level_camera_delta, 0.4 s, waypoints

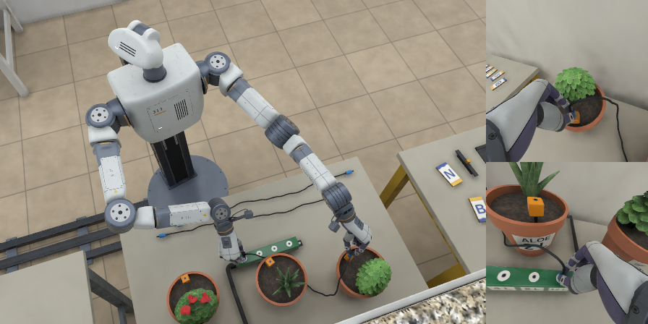R -19 1463 423, 35 94 -2, -3 -1 -100, 0, tips 16 37 124, 16 56 125, 6 44 71, -10 40 62, -21 40 56. L 345 1324 398, -11 93 -35, -93 3 37, 0, tips 16 -38 124, 17 -55 125, 7 -44 65, -10 -42 58, -22 -41 52. Base. Camera 1540, -1 87 49, 100 1 0

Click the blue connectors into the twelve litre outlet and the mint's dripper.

R501502499501500502501t499507498i501494498m500500500r500500500l500500500 L501505498503500502501t499499500i500503499m500500505r500501504l501502503 B500500500
